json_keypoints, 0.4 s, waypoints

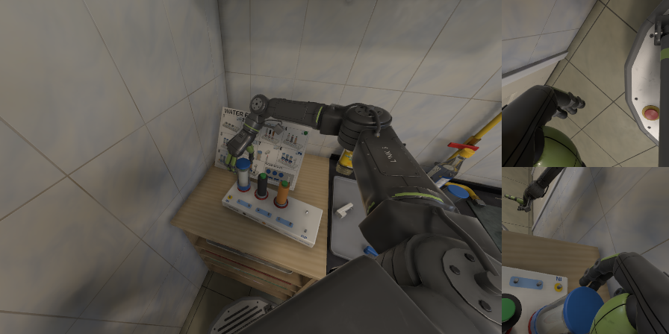R 519 -196 1000, 0 -2 -100, -22 98 -2, 61, tips 16 8 125, 23 84 126, 6 84 125, -10 40 66, -21 39 60. L 28 257 487, -76 -24 -61, -39 -59 71, 96, tips 15 12 123, 21 -106 124, 4 -106 125, -13 -107 122, -28 -104 102. Base. Head -25 45. Camera 96 -36 1445, 64 -30 -71, -42 -91 0
{"right": {"points": [519.9, -193.8, 1119.8, 528.1, -235.4, 1000.5, 510.6, -156.4, 999.2], "thumb": [15.8, 7.9, 124.6], "index": [23.5, 84.0, 125.8], "middle": [6.4, 83.6, 125.2], "ring": [-9.8, 40.2, 66.1], "little": [-20.9, 39.3, 59.7]}, "left": {"points": [119.1, 285.2, 560.3, 5.7, 222.7, 528.7, 50.5, 290.9, 446.2], "thumb": [15.0, 12.1, 123.1], "index": [21.1, -105.7, 124.2], "middle": [4.0, -106.2, 125.3], "ring": [-12.5, -106.9, 121.5], "little": [-28.1, -104.4, 102.2]}, "base": [0.0, 0.0, 0.000], "head": [-0.436, 0.785]}

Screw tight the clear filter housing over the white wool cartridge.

{"right": {"points": [519.6, -190.7, 1121.3, 545.2, -214.2, 1001.7, 493.2, -172.2, 1001.0], "thumb": [14.9, 11.0, 123.6], "index": [23.4, 83.8, 125.8], "middle": [6.4, 83.4, 125.2], "little": [-20.6, 39.3, 59.9]}, "left": {"points": [118.8, 285.3, 560.0, 5.4, 222.7, 528.5, 50.2, 290.8, 445.9]}, "head": [-0.434, 0.785]}
